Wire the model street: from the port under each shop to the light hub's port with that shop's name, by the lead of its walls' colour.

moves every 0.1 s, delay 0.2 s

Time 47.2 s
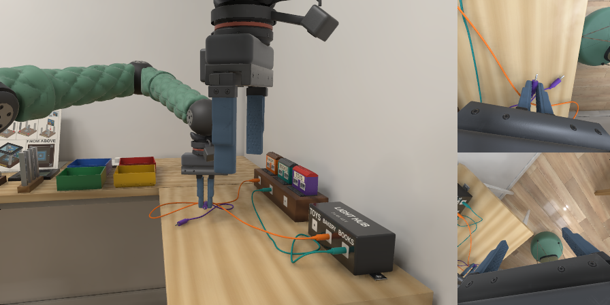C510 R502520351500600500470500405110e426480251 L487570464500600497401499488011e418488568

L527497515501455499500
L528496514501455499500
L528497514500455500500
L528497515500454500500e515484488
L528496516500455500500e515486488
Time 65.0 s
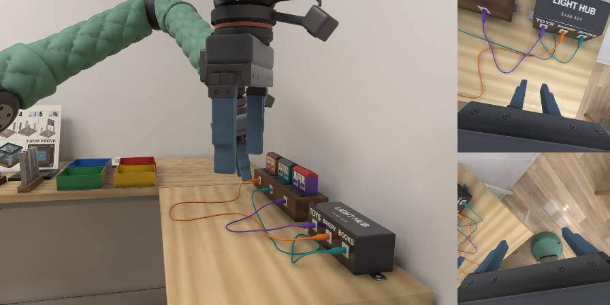C510 R502520351500600500470500405110e426480251 L507544431520598505521501402028e441439531

hold
hold
hold
hold
hold
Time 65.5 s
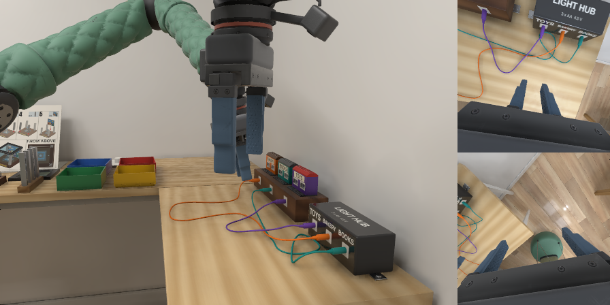C510 R502520351500600500470500405110e426480251 L507544431520598505521501402028e441439531

done
